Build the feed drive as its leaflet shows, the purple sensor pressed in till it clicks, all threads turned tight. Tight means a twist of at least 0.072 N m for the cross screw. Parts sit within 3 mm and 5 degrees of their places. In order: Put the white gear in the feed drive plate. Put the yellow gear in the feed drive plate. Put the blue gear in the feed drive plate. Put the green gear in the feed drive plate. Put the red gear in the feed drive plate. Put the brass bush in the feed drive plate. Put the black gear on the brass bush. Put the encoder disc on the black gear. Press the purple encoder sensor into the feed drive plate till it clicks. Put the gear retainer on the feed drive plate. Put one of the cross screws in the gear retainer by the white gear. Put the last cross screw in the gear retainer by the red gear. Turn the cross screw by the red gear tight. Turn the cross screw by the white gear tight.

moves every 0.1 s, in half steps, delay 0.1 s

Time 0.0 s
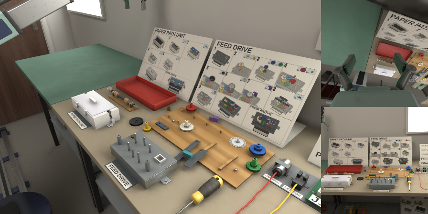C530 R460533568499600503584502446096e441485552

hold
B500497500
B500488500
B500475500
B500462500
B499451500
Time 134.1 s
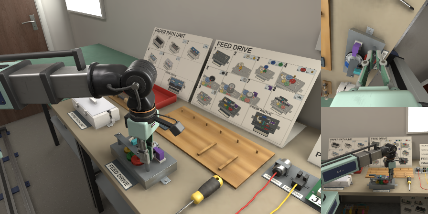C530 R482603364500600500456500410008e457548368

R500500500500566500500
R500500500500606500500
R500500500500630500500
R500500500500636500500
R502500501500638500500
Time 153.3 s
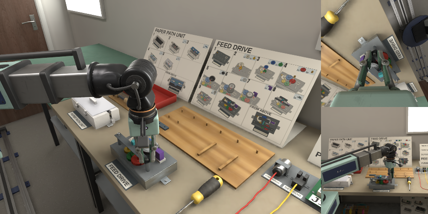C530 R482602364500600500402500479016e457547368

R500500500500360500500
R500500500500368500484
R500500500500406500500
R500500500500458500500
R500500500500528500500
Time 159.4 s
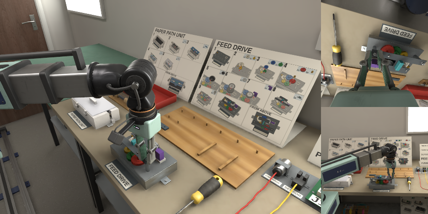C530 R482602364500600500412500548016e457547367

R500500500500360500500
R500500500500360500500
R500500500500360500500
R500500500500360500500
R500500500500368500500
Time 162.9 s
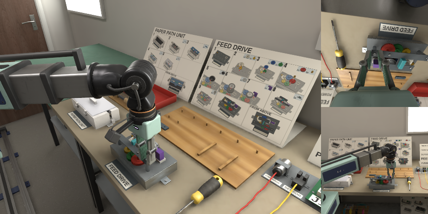C530 R482603364500600500426500567018e457548368

hold
R500504500
hold
R500504500500500500492
R500504500500500500492
R500504500500500500491
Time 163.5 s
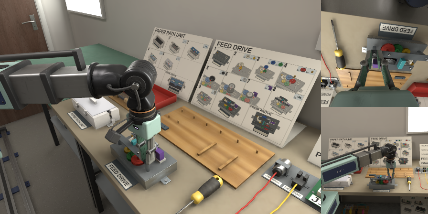C530 R482603364500600500425500567008e457548368

hold
hold
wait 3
R500504500500520500500
R500504500500538500500
R500504500500554500500
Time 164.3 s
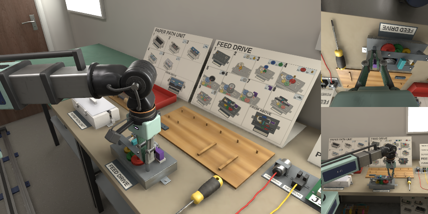C530 R482603364500600500427500568008e457548368

R500504500500558500500
R500504500500560500500
R500504500500560500500
R500504500500560500500
R500500500500498500500
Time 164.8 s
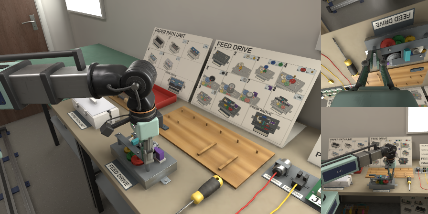C530 R482603364500600500460500592008e457548368

hold
hold
hold
hold
R500502500
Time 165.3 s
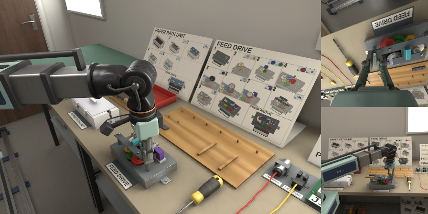C530 R482603364500600500459500591008e457548368

R500502500500508500500
R500502500500544500500
R500502500500588500500
R500502500500622500500
R500502500500636500500
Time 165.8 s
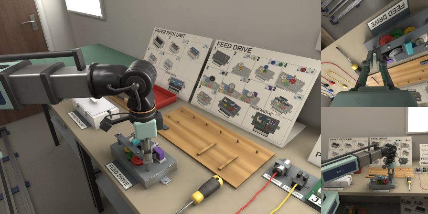C530 R482603364500600500487500599008e457548368

R500502500500638500500
R500502500500640500500
R502502501500640500500
R501502503500640500500
R501502503501640498500
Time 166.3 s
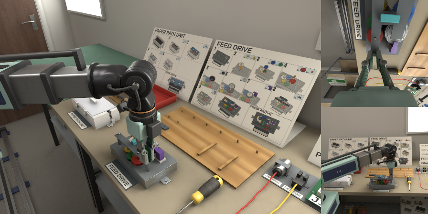C530 R482603364500600500577500563008e457548368

R502502501501640498500
R502502501501640498500
R503502499500638500500
R502502501500638500500
R502502501500640500500
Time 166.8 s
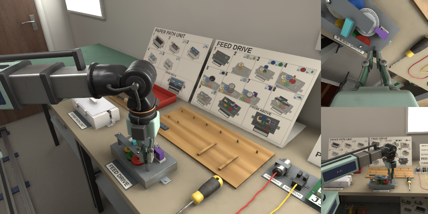C530 R482603364500600500595500468008e457548368

R502502501500640500500
R501504498500632500500
R500502500500594500500
R500502500500552500500
hold
